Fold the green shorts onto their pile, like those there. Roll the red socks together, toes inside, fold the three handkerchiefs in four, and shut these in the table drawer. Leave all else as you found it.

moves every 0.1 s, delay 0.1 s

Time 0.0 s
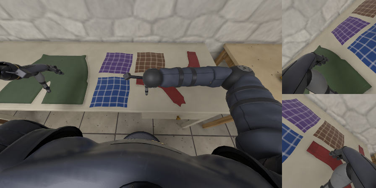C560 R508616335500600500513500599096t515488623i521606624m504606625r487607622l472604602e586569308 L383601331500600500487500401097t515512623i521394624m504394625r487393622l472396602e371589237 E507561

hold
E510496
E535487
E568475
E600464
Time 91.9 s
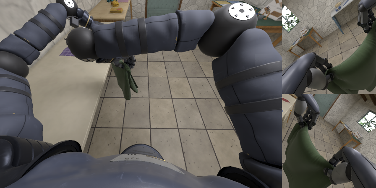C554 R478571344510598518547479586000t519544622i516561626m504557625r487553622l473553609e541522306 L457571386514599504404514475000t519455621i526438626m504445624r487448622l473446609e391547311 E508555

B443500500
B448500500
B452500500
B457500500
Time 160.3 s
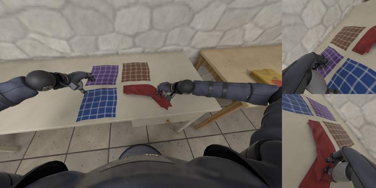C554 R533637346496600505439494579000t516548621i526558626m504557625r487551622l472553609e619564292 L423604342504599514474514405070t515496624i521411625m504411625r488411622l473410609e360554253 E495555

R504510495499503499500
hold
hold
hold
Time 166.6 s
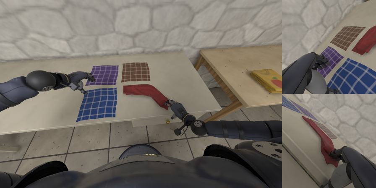C554 R547650323483591538463458583095t515492624i521602625m504602625r487602622l472598605e629572266 L423605342504599514474514405070t515496624i521411625m504411625r488411622l473410609e360554253 E495555

R501500497502500501500t500503500i500497500m500497500r500498500l499500500
R502500497t500505501i500496501r500495500l499499500
R502500498501500500500t500514502i500491502m500494501r500496500
R501500498502500501500t500501500i500499500m500499500
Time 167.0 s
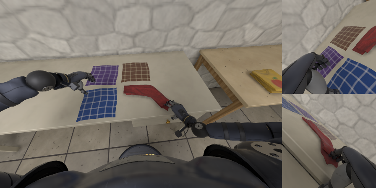C554 R547649322482590540463456582082t515501626i521598626m504599625r487596622l473593608e629572265 L423605342504599514474514405070t515496624i521411625m504411625r488411622l473410609e360554253 E495555

R501500497t500507500i500495500m500497500l500502499
R501500497501500501500t501518500i500490501m500495500
R501500498501500500500t501523499i499487501m500493500r500498500l500502499
R501500498502500500500t501527497i499484501m500491500r500497500l499501500
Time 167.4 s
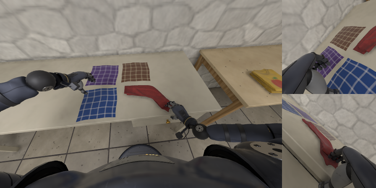C554 R547649321481589542464453581070t516509626i521593626m504594625r487594622l473592608e630572264 L423605342504599514474514405070t515496624i521411625m504411625r488411622l473410609e360554253 E495555

R501500499502500501500i500485500r500497500l499500500
R501501500t500518497m500494500r500495500l499498501
R501502501501500500500t499510498i500491499m500496500r500493500l500494501
R501502501502500500500t498489499i500500499m500499500r500498500l500499501
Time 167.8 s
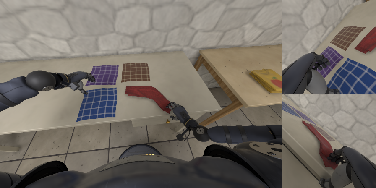C554 R548649320480587545464451579056t517516625i521587626m504587625r487588622l472589609e630572264 L423605342504599514474514405070t515496624i521411625m504411625r488411622l473410609e360554253 E495555

R501501501t497488499i500499499m500498500r500498500l500499500
R502501499501500500500t497489499
R502500498502500501500t499500500i500496500m500496500r500497500l500497500
R502500497t501509500m500498500r500495500l500495500
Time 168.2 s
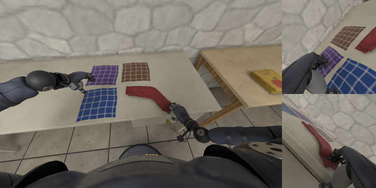C554 R548649319479585547465448578066t514505624i521586625m504586625r487586622l472587609e630572263 L423605342504599514474514405070t515496624i521411625m504411625r488411622l473410609e360554253 E495555

R501500497501500501500t501504500m500497500r500497500l500497500
R501500498501500501500t500504500i500497500m500497500r500498500
R501500498502500501500t500507500i500494500m500496500r500495500l500496500
R501500498t500503500i500497500r500497500l500498500
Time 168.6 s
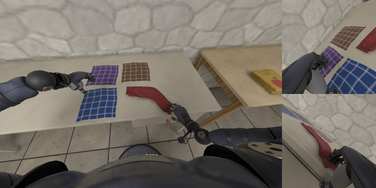C554 R549649318478584549466446577055t515513624i521582625m504583626r487581622l472583609e630572262 L423605342504599514474514405070t515496624i521411625m504411625r488411622l473410609e360554253 E495555

R501499497502500501500t500506500i500496500r500496500l500496500
R501499497t501516497i500490499m500494499r500496500l500496500
R501499498502500500500t500503500i500495500m500495500
R501499498i500496500m500495500
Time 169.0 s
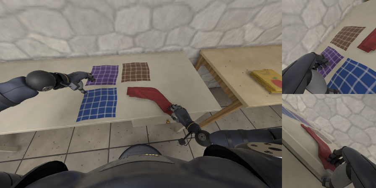C554 R549648317477583552466444575039t516524623i521577625m504577625r487576622l472578609e630572262 L423605342504599514474514405070t515496624i521411625m504411625r488411622l473410609e360554253 E495555

R501500498501500501500t500502500i500497500m500499500r500496500l500496500
R501500498502500501500t500508499i500496500m500499500
R501500497502500501500t499500500m500497500r500498500l500498500
R501500498t500505499i500495499r500497500l500497500
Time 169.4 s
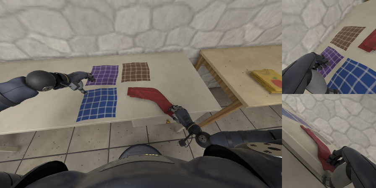C554 R550648316476581554467441574034t515526624i521575626m504575625r487572622l472574609e630572261 L423605342504599514474514405070t515496624i521411625m504411625r488411622l473410609e360554253 E495555

Rt500496501i500498500r500501500l500501500
Ri500498500m500498500
R500500500t500495501
hold
Rt500503500r500494500l500495500
R501500499501500500500t500509498i500496499m500498499
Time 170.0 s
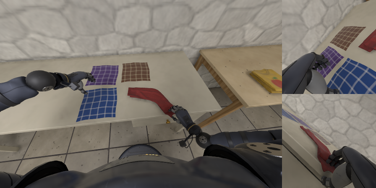C554 R550648316476581554467441574037t515521625i521573625m504573625r487573622l472575609e630572261 L423605342504599514474514405070t515496624i521411625m504411625r488411622l473410609e360554253 E495555

R501499498502500501500t500502500i500499500m500499500l500495500
R501499497t501510498i500493499m500496499r500498500
R501499497501500501500t500500501i500498500m500497500r500498500l500498500
R501499498502500501500t500500501i500496500m500496500
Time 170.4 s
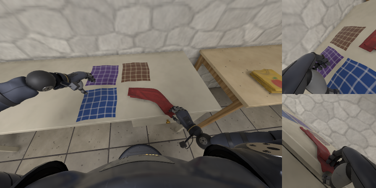C554 R550647315475579555468439573025t516530623i521569625m504570625r487567622l472569609e630572261 L423605342504599514474514405070t515496624i521411625m504411625r488411622l473410609e360554253 E495555

R502499498t499500501i500497501m500496501r500497500l501497500
R501499497502500501500i500496500m500496500
R501498497t500505500i500495500m500495500r500496500l500495500
R501498498502500501500i500494500m500495500
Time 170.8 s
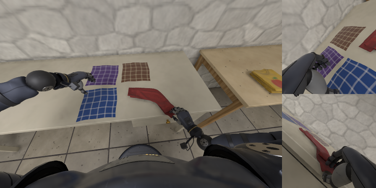C554 R550647314474577558468437571021t515530624i521565625m504566625r487564622l473566609e631572260 L423605342504599514474514405070t515496624i521411625m504411625r488411622l473410609e360554253 E495555

R501498498t500505500i500495500m500495500r500495500l500495500
R501498498t500504500i500495500m500495500
R500496499t500505500i500494500m500494500r500494500l500495500
R500496499t500505500i500494500m500494500r500494500l500495500
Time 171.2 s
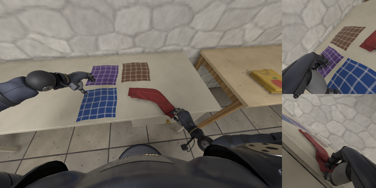C554 R551646314474577559469436570009t515536625i521559626m504560626r487559622l472561609e631572260 L423605342504599514474514405070t515496624i521411625m504411625r488411622l473410609e360554253 E495555

R500497500t500505500i500494500m500494500r500494500l500495500
Rt500505500i500494500m500494500r500494500l500494500
Rt500506500i500493499m500494500r500494500l500495500
Rt500507499i500493498m500494499r500495499l500494500
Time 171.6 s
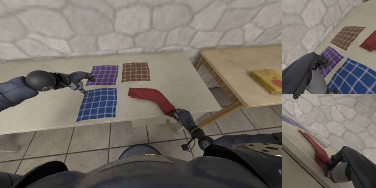C554 R551645314474577559469436570000t515539625i521553626m504553626r487551622l472553609e631571260 L423605342504599514474514405070t515496624i521411625m504411625r488411622l473410609e360554253 E495555

Ri500495499m500496499
Rt501519493i499489496m500494497
Rt503532485i497482492m501490494
Rt505539479i496477489m501488493
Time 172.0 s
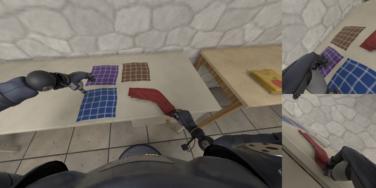C554 R551645314474576559469436570000t515542625i524551626m505552626r487547621l472549609e631571260 L423605342504599514474514405070t515496624i521411625m504411625r488411622l473410609e360554253 E495555

hold
Rt505537480
hold
R500498501497499498500
R499492504493497496500
R498488506490496495500
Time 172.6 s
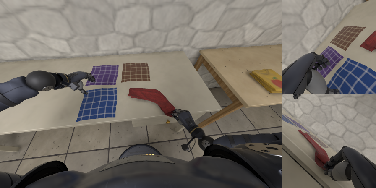C554 R551644314475579556467439571000t515542625i523552626m505552626r487547621l472549609e632568259 L423605342504599514474514405070t515496624i521411625m504411625r488411622l473410609e360554253 E495555

R497487506489495495500
R497488506488496494500
R497489508488499494500
R496491508489500494500
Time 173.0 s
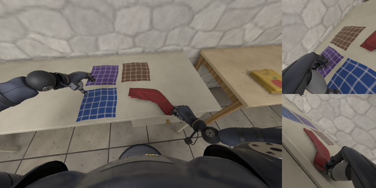C554 R550639316479589540458455578000t515543625i523552626m505552626r487547621l472549609e633561258 L423605342504599514474514405070t515496624i521411625m504411625r488411622l473410609e360554253 E495555

R495492508489500494500
R495494509488500494500
R495497509487500493500
R495499509488500493500
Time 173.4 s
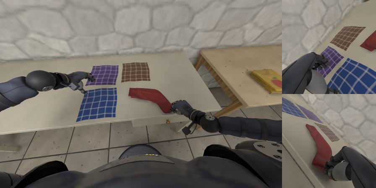C554 R548636320487596524455473585000t515543625i523552626m505552626r487547621l472549609e633561262 L423605342504599514474514405070t515496624i521411625m504411625r488411622l473410609e360554253 E495555

R494500509488500494500
R495501509488500493500
R495500509488500493500
R495501509487500493500e490504527
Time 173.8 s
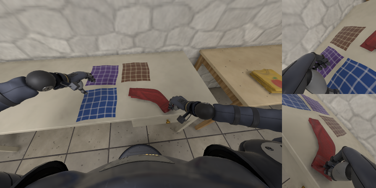C554 R546637323497600507453493588000t515543625i523552626m505552626r487547621l472549609e630564270 L423605342504599514474514405070t515496624i521411625m504411625r488411622l473410609e360554253 E495555

R495502508487500494500e489502527
R495504508488500494500t505536481
R495507508488500493500
R496506506491500495500
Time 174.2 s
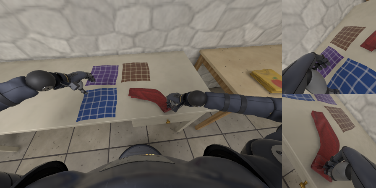C554 R544638326506599488453514587000t515543625i523552626m505552626r487547621l472549609e624566282 L423604342504599514474514405070t515496624i521411625m504411625r488411622l473410609e360554253 E495555

hold
R500500500499500499500
hold
hold
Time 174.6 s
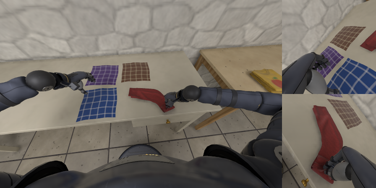C554 R544639327510598482453521586000t515543625i523552626m505552626r487547621l472549609e623566285 L423605342504599514474514405070t515496624i521411625m504411625r488411622l473410609e360554253 E495555

hold
R498501503503501501500t505533483i496479490m500488494r500501500l500501500
R497500504505501503500t503521491i497487494m500493496r500503500l500503500
R498500504509500505500t501499498i498504499m499504498r500511501l500510500
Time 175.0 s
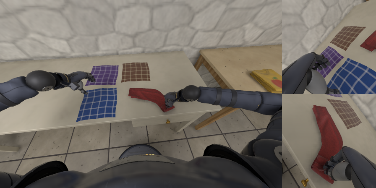C554 R543639328509598484454518587000t514543625i522553626m505552626r487547621l472549609e623567284 L423605342504599514474514405070t515496624i521411625m504411625r488411622l473410609e360554253 E495555

R499500503512500507500t501496500i499501499m499502499r500506500l500505500
R499501501514500508500t501486500i499510499m500510499r500510500l500510500
R499501501515500508500t501491501i499504499m500505500r500504500l501505500
R499501502512500506500t500488500i500510500m500510500r500509500l500509500
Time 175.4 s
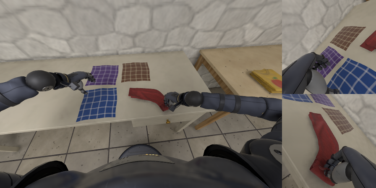C554 R542639330499600502453497588008t515535624i521559625m504559625r487558621l472559609e627568277 L423605342504599514474514405070t515496624i521411625m504411625r488411622l473410609e360554253 E495555

R498500503507500504500t500496500i500504500m500504500r500505500l500506500
R498500503504500503500t500493500i500507500m500507500r500509500l500508500
R498501503504500502500t500497500i500503500m500503500r500505500
R499501503504500502500t500494500i500506500m500506500r500507500l500507500
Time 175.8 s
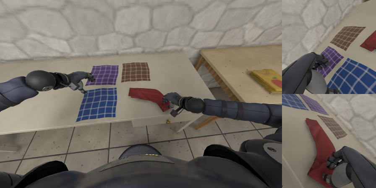C554 R541639331493599513453485587024t515527624i521566625m504566625r487567621l472568609e627569274 L423605342504599514474514405070t515496624i521411625m504411625r488411622l473410609e360554253 E495555

R498501503
R499500502501500501500
R500500501
hold
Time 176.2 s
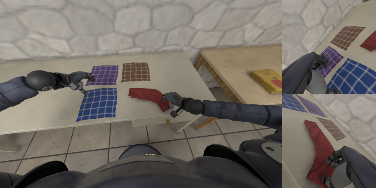C554 R541639332491598516454481587034t515523624i521571625m504571625r487572622l472574609e627570274 L423605342504599514474514405070t515496624i521411625m504411625r488411622l473410609e360554253 E495555

hold
R500500500
hold
Rt500502500r500499500l500499500
R501500499503501501500t500504499i500499500r500494500l500495500
R502499496508502504500t501512498i500495500m500498500
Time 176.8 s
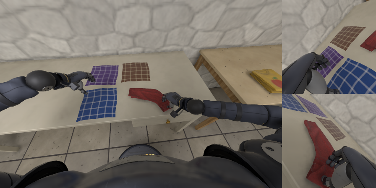C554 R541640332491598518454480587032t515524624i521571625m504571625r487570622l472572609e627570274 L423605342504599514474514405070t515496624i521411625m504411625r488411622l473410609e360554253 E495555

R503499494510501505500t500503500i500496500m500496500
R502500494509500505500t500501501i500496500m500496500l500498500
R502500496507500504500t500500501i500496500m500496500r500497500l500497500
R502501496505500503500t500503500i500496500m500496500r500497500l501496500
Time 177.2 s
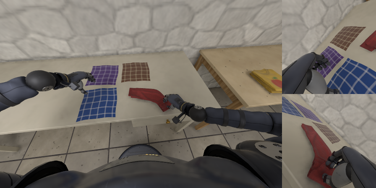C554 R542639331484594531457465583022t515529624i521565625m504567625r487566622l472568610e629571268 L423604342504599514474514405070t515496624i521411625m504411625r488411622l473410609e359554253 E495555

R501501497501500500500t500504500i500496500m500496500r500495500l501495500
R501501498496500497500t500504500i500496500m500496500
R500501500491500495500t500501500i500499500m501500500r500496500l500496500
R499501502488500494500t501514496i500493498m500496499r500496500l500496500
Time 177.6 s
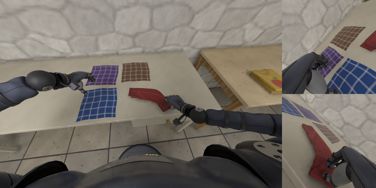C554 R542640330487596526456471585014t515533624i521561625m504562625r487560622l473562610e629570269 L423604342504599514474514405070t515496624i521411625m504411625r488411622l473410609e360554253 E495555

R499501502487500493500t503526489i500486495m500493497r500496500l500496500
R499501502487500493500t503527488i499485495m500492497
R499501502486500493500t502518491i499489495r500498500
R498502502486500493500t502514494i499489496m500495499l500499500e491497522
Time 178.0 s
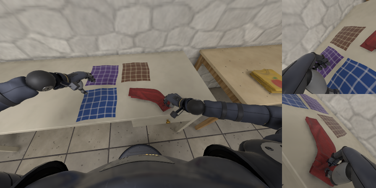C554 R542640330497600507454493589000t515544621i521558624m504559624r487556622l473558610e626569276 L423605342504599514474514405070t515496624i521411625m504411625r488411622l473410609e360554253 E495555

R498502502487500493500t502511496i500490497m500496499r500498500l500499500
R499502503487500493500t502508497i500492497l500498500
R499501502487500494500t501506498i500493498m500497499r500499500l500499500
R499499501489500495500t500499500i499497499m500499500r500503500l500502500
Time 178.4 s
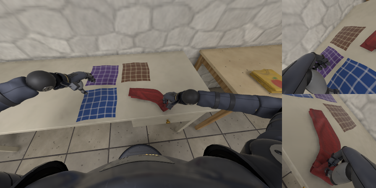C554 R542641330507599487455515588000t516544621i521558625m504559624r487555622l473557610e622569285 L423605342504599514474514405070t515496624i521411625m504411625r488411622l473410609e360554253 E495555

R499499501491500495500t500492503i500502501m500501501r500506500l500506500
R499499501492500495500t500491503
R499499500493500496500t500487503i500507501m500505501r500506500l500507500
R500499499494500497500t500495501i500505500m500502500r500502500l500502500
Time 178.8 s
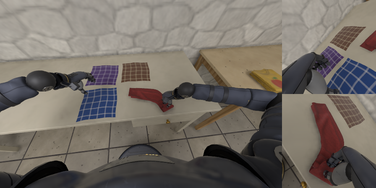C554 R542641330513596474456529585011t515534624i521560626m504560625r487561622l473563610e619569290 L423605342504599514474514405070t515496624i521411625m504411625r488411622l473410609e360554253 E495555

R501499498t500493500i500509500m500506500r500506500l500505500
R502499497502500501500t500499500i500505500m500502500r500502500l500501500
R503500496506500503500t500494500i500509500m500506500r500506500l500506500
R503501496507500504500t500498500i500505500m500502500r500502500l500502500
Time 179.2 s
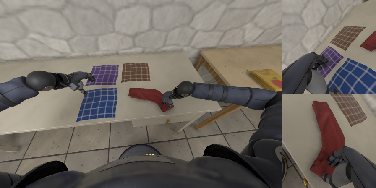C554 R542640329513596476456527585023t515529625i521568625m504565625r487566622l472567610e620569289 L423605342504599514474514405070t515496624i521411625m504411625r488411622l473410609e360554253 E495555

R503501495508500504500t500493500i500509499m500506500r500507500l500507500
R502501495509500505500t500498500i500504500m500502500r500502500l500501500
R502502495511500506500t500494500i500508500m500505500r500505500l500506500
R503503495513500507500t500498500i500503500m500502500r500501500l500502500
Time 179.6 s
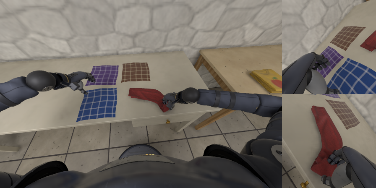C554 R543641327506599490454512588034t515523625i521575625m504570625r487571622l472572610e624568281 L423605342504599514474514405070t515496624i521411625m504411625r488411622l473410609e360554253 E495555

R503503495514500507500t500496500i500505500m500504500r500504500l500505499
R502503496514500507500t500498500i500502500r500502500l500501499
R501504497513500507500t500497500i500502500m500504500r500503500l500502500
R501504498511500506500i500499500m500502500
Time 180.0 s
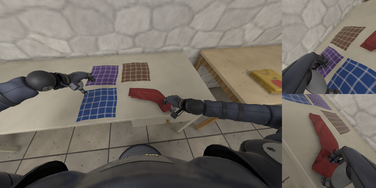C554 R544642326495599510454489588042t515520625i521579625m504574625r487574622l472576609e628569272 L423605342504599514474514405070t515496624i521411625m504411625r488411622l473410609e360554253 E495555

R501503499507500504500i500497500
R501501499503500502500i500496501
hold
Ri500498500
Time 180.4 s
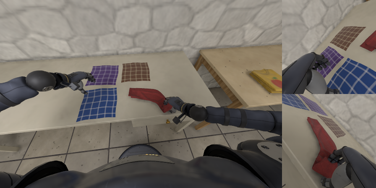C554 R544643326491598517455481587041t515520624i521575626m504575625r487575622l472577609e629569270 L423605342504599514474514405070t515496624i521411625m504411625r488411622l473410609e360554253 E495555

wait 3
R499501502501500500500t500502500i500499500r500494500l500495500
R499501503502500501500t501510498i500495499m500498499
R499502503503500501500t502521495i500490498m500495499
R499501503503500501500t503531490i500484496m501491498l500498500
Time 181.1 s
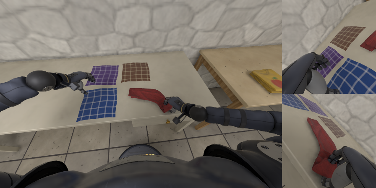C554 R544643327490598518455479587032t515526623i521572625m504574624r487570622l472573609e629570269 L423605342504599514474514405070t515496624i521411625m504411625r488411622l473410609e360554253 E495555

R499500502503500502500t503527489i499484496m501491498r500498500l500497500
R499500502503500502500t502518493i499488497m500491498r500496500l500495500
R499501502504500502500i499488497m500493499r500494500l500495500
R499501502504500502500t502513494i500487496m500494499r500495500l500495500
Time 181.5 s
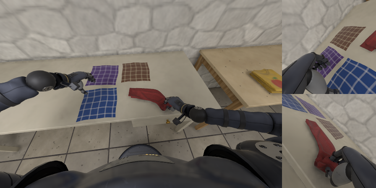C554 R543643328488597522455475586003t517546618i520563623m504565623r487568622l472569609e629570269 L423605342504599514474514405070t515496624i521411625m504411625r488411622l473410609e360554253 E495555

R499500502504500502500t502514494i500485496m500493499r500495500l501496500
R499500502504501502500t502515493l501496500
R499500502505501503500t502516493i499484495m500492498r500497500
R499500502505500503500t502518491i499483494m501492497r500497500l500497500
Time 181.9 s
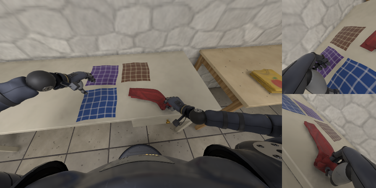C554 R542643329485594529457467584002t517546619i521562625m504563624r487561622l473563609e629572267 L423605342504599514474514405070t515496624i521411625m504411625r488411622l473410609e360554253 E495555

R499500502i500482494m501491497r500497500l500497500
R499499502499500499500
R499498503494500496500t502519491r500498500
R498498503491500495500i498482493m500491496l500499500e497494514
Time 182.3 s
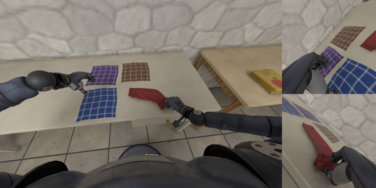C554 R542643330484594531457466584001t517546620i522562625m505562625r487558622l473560609e628572268 L423605342504599514474514405070t515496624i521411625m504411625r488411622l473410609e359554253 E495555

R498498502493500497500t502520490i498481493m500490496r500498500l500499500
R500498501l500498500
Rt502521489
Ri499480492r500499500
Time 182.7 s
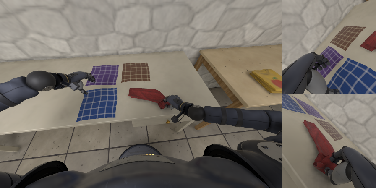C554 R542642330488597523456474586001t517546620i521562626m504561625r487556622l473558609e628570271 L423605342504599514474514405070t515496624i521411625m504411625r488411622l473410609e360554253 E495555

Rm500490496
hold
R500500500
hold
Rm501490496r500499500
R500499501497500498500
